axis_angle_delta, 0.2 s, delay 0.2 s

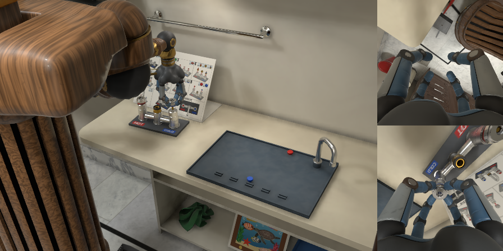R 750 0 149, 0 0 -100, 99 -15 0, 34, tips 0 -27 178, 26 1 178, -1 27 178, -28 0 178. L 436 300 275, 0 0 -100, -26 -96 0, 60, tips 0 40 179, 39 0 179, 0 -40 179, -40 0 179. Base. Camera -692 -786 1067, 75 37 -54, 40 -91 -6

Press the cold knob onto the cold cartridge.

right position: 0.0 0.1 -1.6; gripper: 2.0; thumb: 0.0 2.3 -1.3; index: -3.2 -0.3 -2.0; middle: 0.1 -3.3 -2.0; ring: 3.5 0.4 -2.2
left position: 0.0 0.0 0.0; gripper: 6.0; index: 0.0 0.0 0.0; middle: 0.0 0.0 0.0; ring: 0.0 0.0 0.0
base: 0.0 0.0 0.0
